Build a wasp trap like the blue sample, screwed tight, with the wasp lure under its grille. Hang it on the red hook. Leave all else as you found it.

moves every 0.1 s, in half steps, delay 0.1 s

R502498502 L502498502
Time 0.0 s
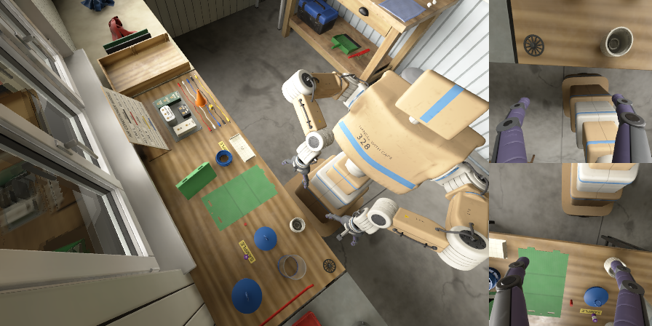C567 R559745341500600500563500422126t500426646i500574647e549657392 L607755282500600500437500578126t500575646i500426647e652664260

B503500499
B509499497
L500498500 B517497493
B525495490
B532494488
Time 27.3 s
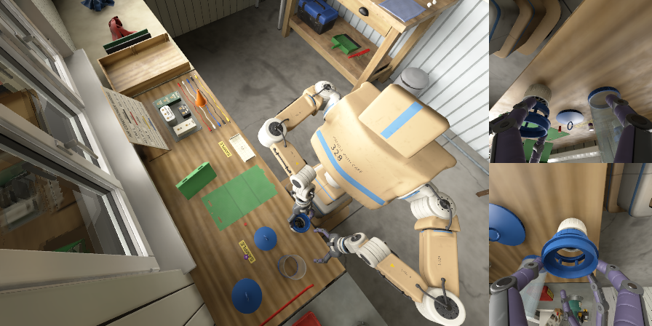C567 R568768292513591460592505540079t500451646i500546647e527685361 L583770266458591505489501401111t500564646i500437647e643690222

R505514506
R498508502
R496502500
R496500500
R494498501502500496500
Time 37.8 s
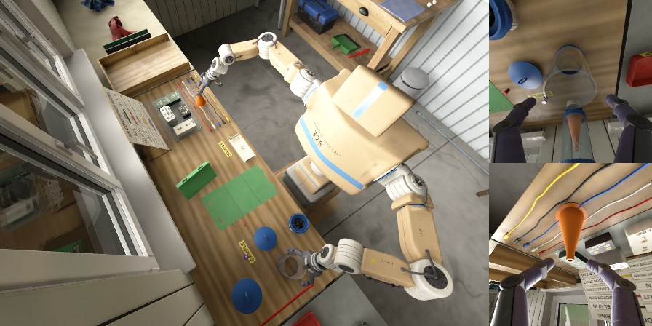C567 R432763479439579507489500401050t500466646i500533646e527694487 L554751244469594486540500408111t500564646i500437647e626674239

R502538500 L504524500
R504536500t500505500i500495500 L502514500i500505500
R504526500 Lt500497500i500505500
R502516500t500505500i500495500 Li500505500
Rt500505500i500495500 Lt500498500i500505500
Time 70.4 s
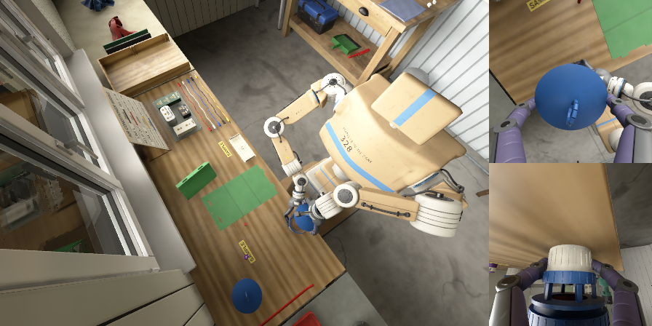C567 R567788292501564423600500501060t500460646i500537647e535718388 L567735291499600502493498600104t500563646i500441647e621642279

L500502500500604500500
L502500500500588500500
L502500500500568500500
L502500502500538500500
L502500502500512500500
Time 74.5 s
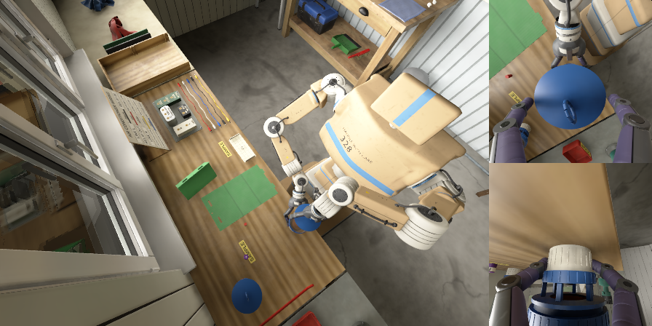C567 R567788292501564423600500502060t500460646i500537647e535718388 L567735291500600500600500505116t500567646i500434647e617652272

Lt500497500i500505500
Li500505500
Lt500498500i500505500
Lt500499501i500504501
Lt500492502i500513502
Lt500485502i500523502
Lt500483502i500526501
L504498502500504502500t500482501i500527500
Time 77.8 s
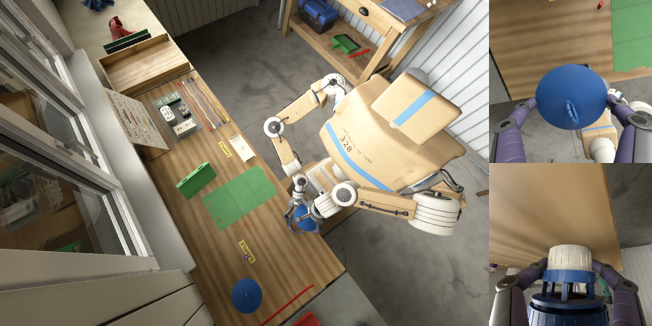C567 R567788292501564423600500501060t500460646i500537647e535719388 L567736291499600501467499594105t500563646i500441647e621643279

L502500502498604498500e492506503
L502500500498604498500
L502500500500604500500
L502500502500586500500
L502500502498566500500
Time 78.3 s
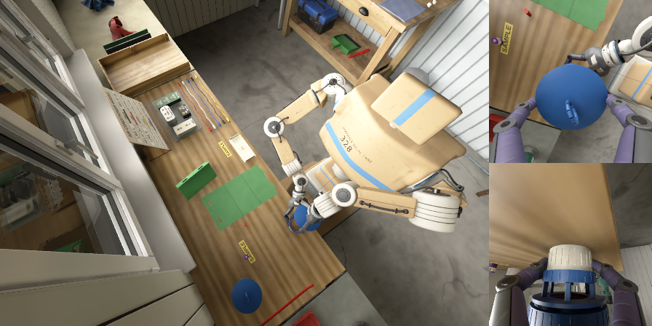C567 R567788293501564423600500502060t500460646i500537647e535718388 L567736291500600501559499581105t500563646i500441647e621642281

L502500502498538500500
hold
hold
Lt500486502i500519501
L502498500500496502500t500495501i500506501
L502498502500472502500t500501500i500499500
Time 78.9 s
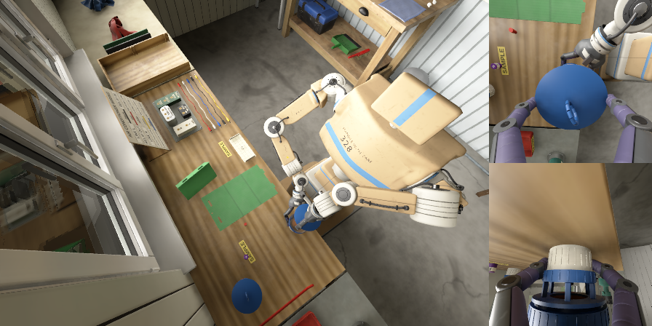C567 R567788293501564423600500501060t500460646i500537647e535718388 L567736291501600500576500565105t500563646i500441647e621641283

L502498502500446500500t500503500i500497500
L502498500498422500500t500505500i500496500
L502496500498404500500t500507500i500491500
L502496502500396502500t500505500
L502498502500394502500t500502500i500496500
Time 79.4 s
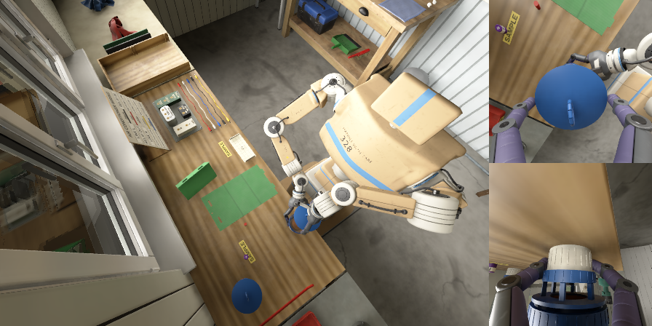C567 R567788293501564423600500502060t500460646i500537647e535718388 L567736291500600500530500595117t500568646i500435646e620643280

L504498502500392500500t500499500
L502498502500394500500
L502498502500394500500
L502498502500394500500
L502498502500396500500
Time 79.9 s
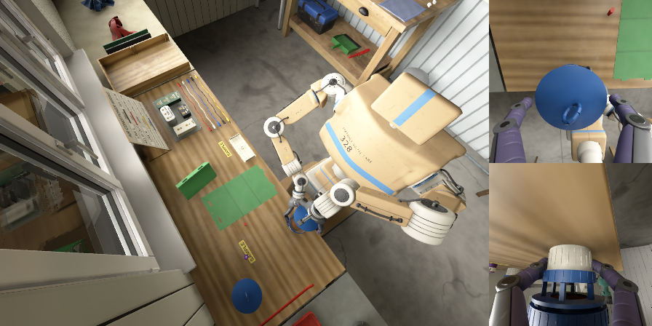C567 R567788292501564423600500502060t500460646i500537647e535718388 L567736291500600500435499576122t500570646i500431646e619648274

L502498500498396500500
L504498500500394498500
L502498502500396500500e494508503
L502498502500394500500e499496508
L502496502500394500500
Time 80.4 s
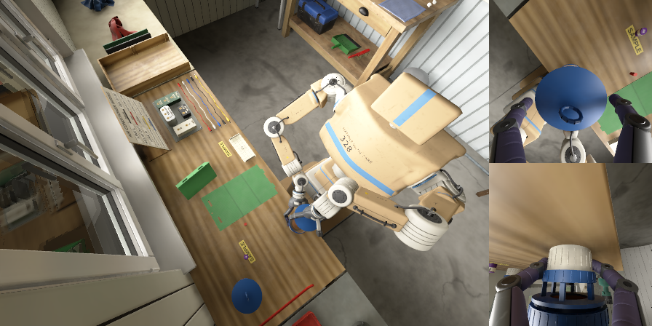C567 R567788292501564423600500502060t500460646i500537647e535718388 L567736291500600500401500487122t500570646i500431646e617652272

L504496502500394500500e496502502
L504498502500392500500e496502504
L502498502500394500500e496502504
L502498502500396500500e496502504
L502498502500396500500e496502502
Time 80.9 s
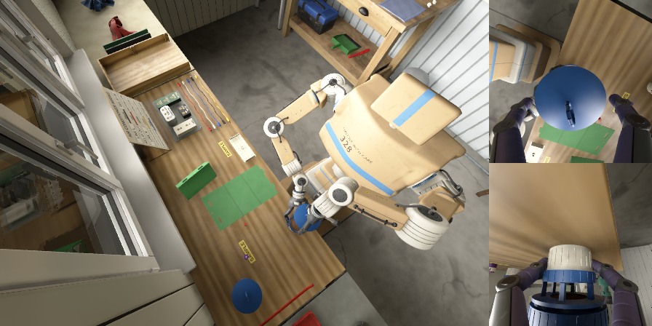C567 R567788292501564423600500502060t500460646i500537647e535718388 L567736291500600500458500409122t500570646i500431646e617652272

L502498502500396500500e498502502
L502498500500392500500e498504500
L504498500500392500500e498504500
L502498502500396500500e498500502
L502498502500396500500
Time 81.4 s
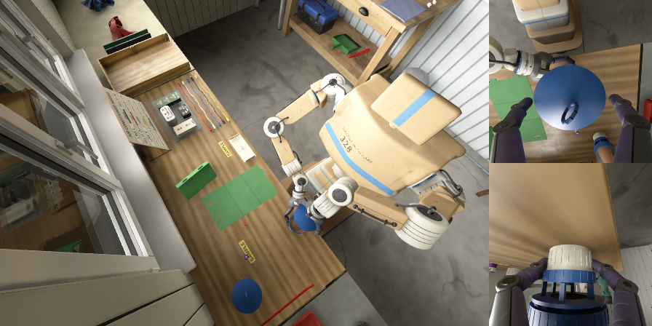C567 R567788292501564423600500502060t500460646i500537647e535719388 L567736291500600500554500416122t500570646i500431646e617652272

L502498502500394500500e498502500
L504498500500396500500
L504496502498412500500e498502502
L502498502500432500500t500494500i500505500e500498504
L502496502500462500500
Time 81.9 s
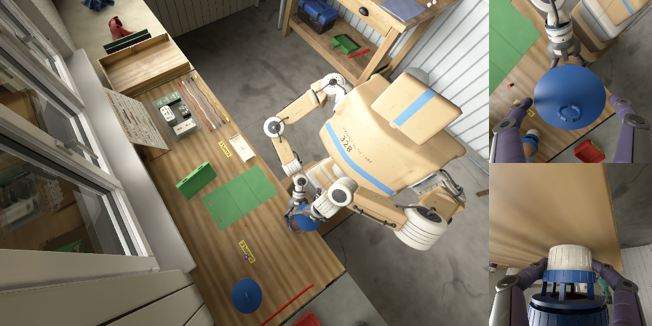C567 R567788292501564423600500502060t500460646i500537647e535718388 L567736291500600500600500494122t500570646i500431646e617652272

Li500505500
Lt500498500i500505500
Lt500498500i500505500
Li500505500
Lt500499501i500504501
Lt500492502i500514502
Lt500485503i500523502
Lt500483502i500526501
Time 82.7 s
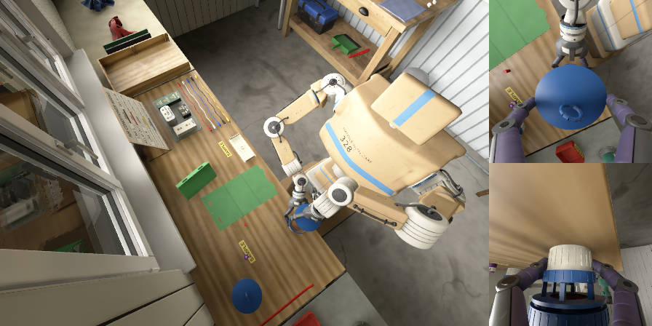C567 R567788292501564423600500502060t500460646i500537647e535718388 L567735291500600500599500510107t500563646i500440647e617652273

L502500500500504502500t500481502i500527501
L502500500500526502500t500482501
L502498502500552500500
L502500502500580500500
L502500502500598502500
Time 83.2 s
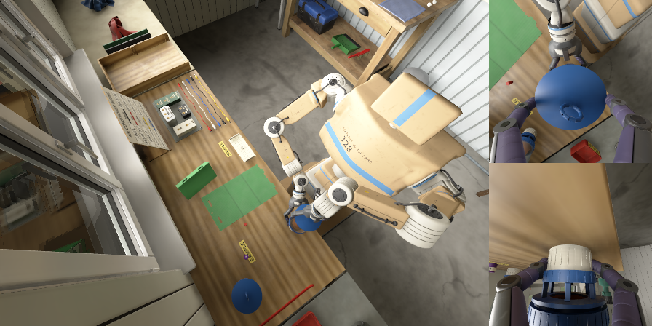C567 R567788293501564423600500502060t500460646i500537647e535718388 L567736291501600500599499483105t500562646i500441647e617651273

L504498502500604502500e507482513
L504500500500604500500
L502500500500606500500
L502500502500606502500
L502500502500606500500e504484518
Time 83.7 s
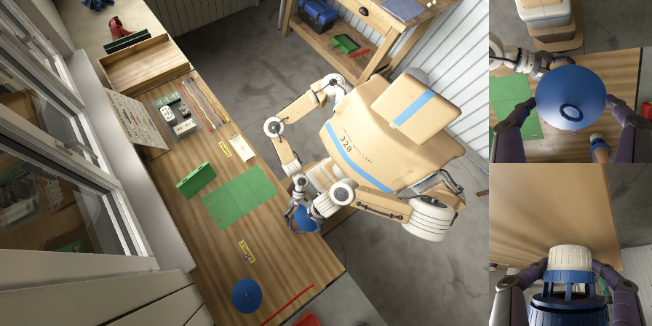C567 R567788292501564423600500501060t500460646i500537647e535719388 L567736291500600500540500409105t500562646i500440647e619646277

L502500500500608500500
L502500500502606500500
L504500502502606500500e498504498
L502500502500606500500e495510492
L502500502500606500500
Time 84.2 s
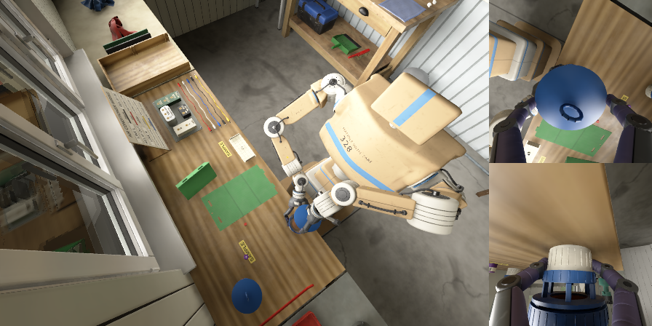C567 R567788293501564423600500501060t500460646i500537647e535719388 L567736291500600500444500417105t500562646i500441647e620643280

L504500502500604500500e496504500
L504500502500606500500e496508496
L502500500502606498500
L502500500500606498500e494506501
L502502500500606500500
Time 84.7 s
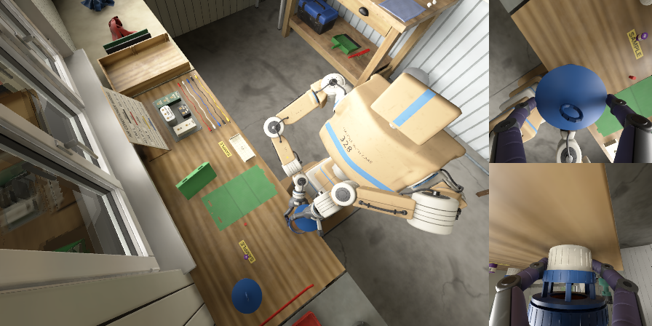C567 R567788293501564423600500501060t500460646i500537647e535719388 L566736291500600500400500501105t500562646i500441647e620643280

L504502500500606498500e496506500
L504500502500604498500e494508501
L502500502500606498500e494506501
L502502500500606498500e494504503
L502502500500606500500e494504503
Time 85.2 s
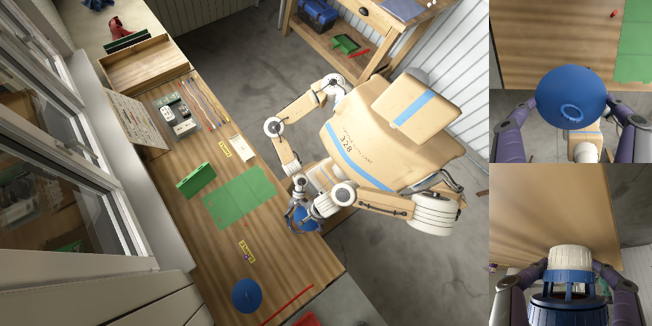C567 R567788292501564423600500501060t500460646i500537647e535719388 L567736291500600500448499585105t500562646i500441647e620643279

L504500500498604500500e494506501
L502502500498604500500
L502502500498604500500
L502500502498602500500
L502502502498590500500
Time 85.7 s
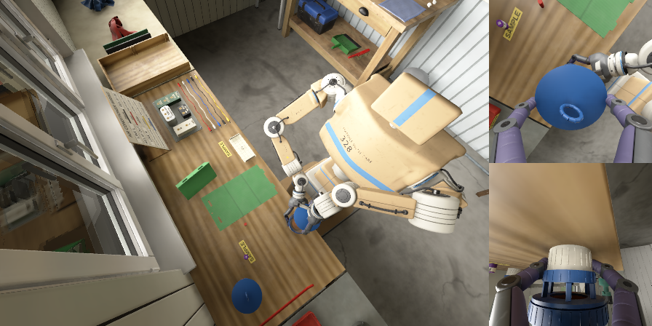C567 R567788292501564423600500501060t500460646i500537647e535718388 L567737291500600501542500591105t500562646i500441647e620642280

L502502500498568500500
L502502500498538500500
hold
hold
L502500500t500487502i500520501
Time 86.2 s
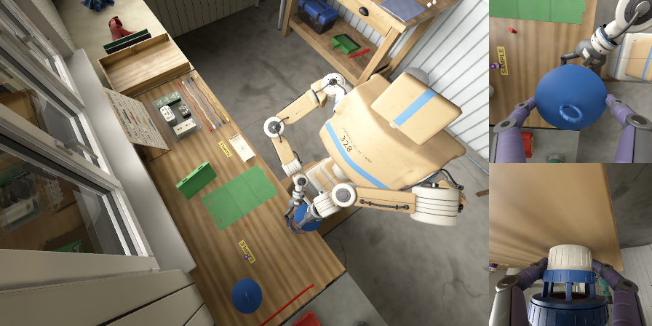C567 R567788293501564423600500501060t500460646i500537647e535718388 L567737291500600500576500565105t500562646i500441647e621640284

L502498500500494500500t500496501i500507501
L502498502500472502500t500501500i500499500
L502498502498446502500t500503500i500497500
L502498500498420500500t500505500i500495500
L502498502500400500500t500507500i500492500
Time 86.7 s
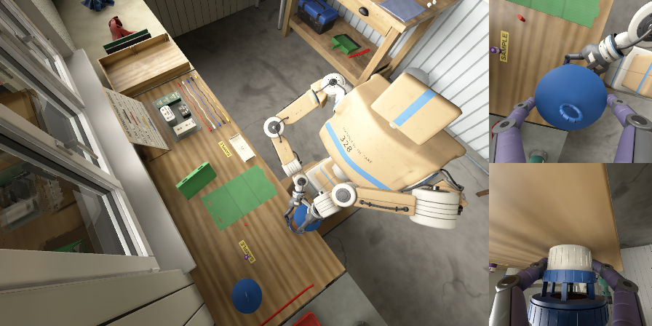C567 R567788292501564423600500502060t500460646i500537647e535718388 L567737291500600500554500584110t500565646i500438647e621641282

L502498502500396500500t500504500
L502498502498396500500
L502496502498394500500
L502496500500394500500
L502498500500394500500i500501500
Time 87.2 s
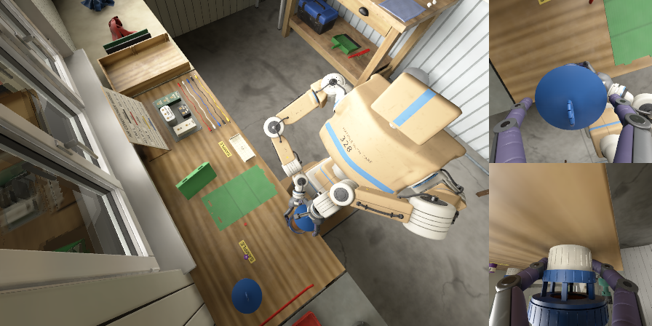C567 R567788293501564423600500502060t500460646i500537647e535718388 L567736291500600500460500592123t500570646i500430647e619645277

L504498502500394500500
L504498502498396500500
L502498502498396500500
L502498502500396500500
L502498502500392500500e493516495
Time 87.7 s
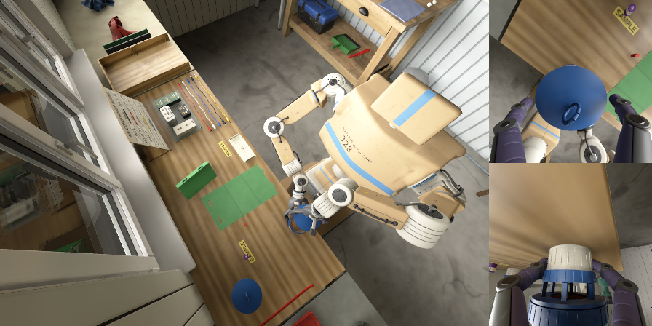C567 R567788293501564423600500502060t500460646i500537647e535718388 L567737291500600500401500516122t500570646i500431647e617651273

L502498502500392500500e496506500
L502498502500396500500e498500504
L502498502500394500500
L502498502500396500500e496502502
L502498500500394500500e498498504
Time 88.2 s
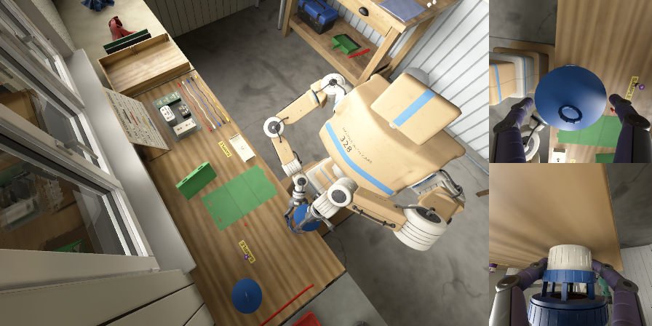C567 R567788293501564423600500502060t500460646i500537647e535719388 L567737291500600500434500425122t500570646i500431647e617653272

L504496500498392500500e498500504
L504498502500392500500e498502502
L502498502500394500500
L502498500500396500500e496502502
L502498502500392500500e498498504
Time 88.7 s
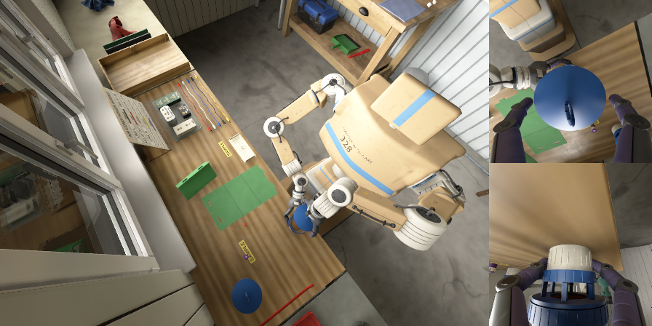C567 R567788292501564423600500502060t500460646i500537647e535719388 L567737291500600500528500404122t500570646i500431647e617653272

L504496502500394500500e498500502
L502498502500396500500e498502502
L502498500500394500500e498504500
L502498502500396500500e498502502
L502498502500412500500
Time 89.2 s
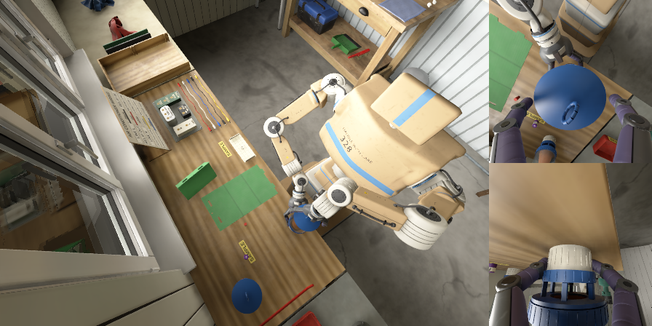C567 R567788292501564423600500502060t500460646i500537647e535718388 L567737291500600500596500473122t500570646i500431647e617652272

L504498502500434500500t500495500i500505500
L504498500500464502500
Lt500495500i500505500
L502498502500498500500t500497500i500505500
Lt500498500i500505500
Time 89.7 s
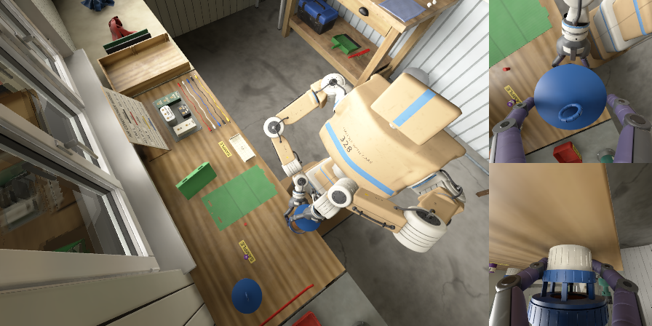C567 R567788292501564423600500502060t500460646i500537647e535718388 L567737291499600500599500513111t500564646i500437647e617654271

Li500500499
Lt500496502i500508502
Lt500489503i500518503
L504496502500506500500t500484502i500527502
L504498502500528500500t500484502e501492508
L502498502500554500500t500482501i500526500
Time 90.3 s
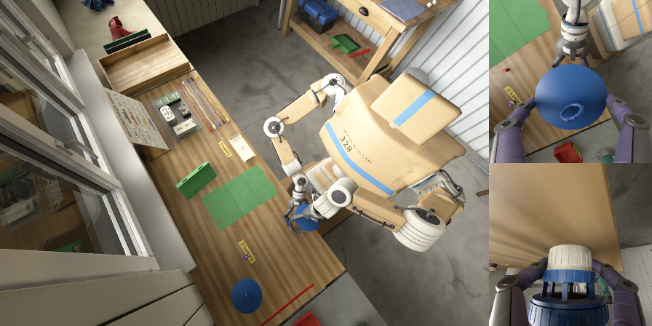C567 R567788293501564423600500502060t500460646i500537647e535718388 L567737291500600500600500509106t500563647i500440647e616654271

L502498502498578500500
L502498500500598500500
L502498500500606500500i500526501
L502498502500608500500e506480516
L504498502500606500500
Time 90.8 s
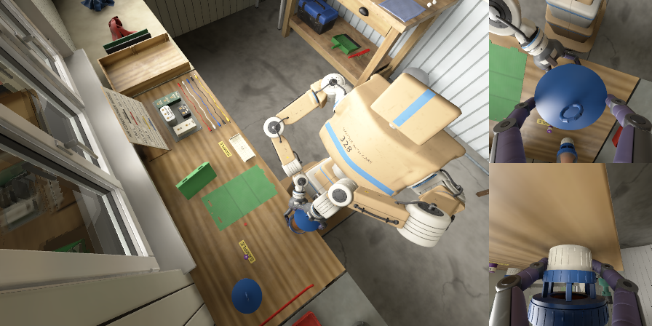C567 R567788292501564423600500501060t500460646i500537647e535719388 L567737291500600500574500433105t500562646i500440647e618650274

L502498502500606500500
L502498502500608500500
L502500502500608500500e504484520
L504498500500606500500e503492512
L504498500500606500500
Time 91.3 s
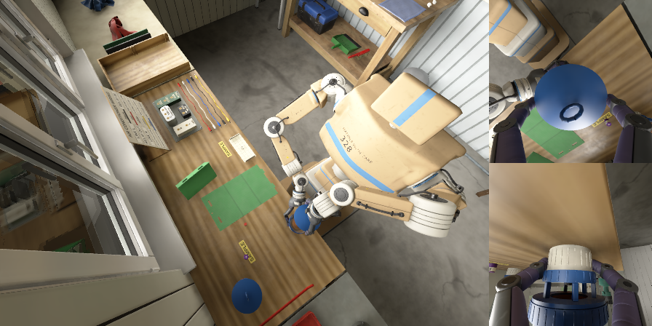C567 R567788292501564423600500501060t500460646i500537647e535718388 L567737291500600499482499402105t500562646i500440647e619644278

L502500500502608500500e498502502
L502500502500606500500e496506496
L502500502500604500500
L504500500500606500500e496502502
L504500502500608500500e496506496
